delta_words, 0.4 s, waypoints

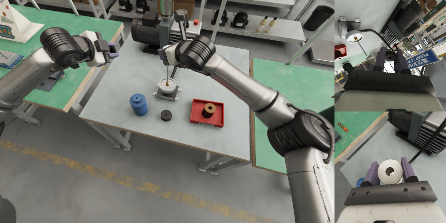R 4 368 452, -48 52 71, 83 0 56, 51. L -205 359 442, 41 60 69, -25 -65 72, 24. Camera 620, 0 88 47, 100 0 0

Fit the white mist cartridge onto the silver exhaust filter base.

R left 7 down 87 near 2 tipaway 0 close 4 L right 0 close 24
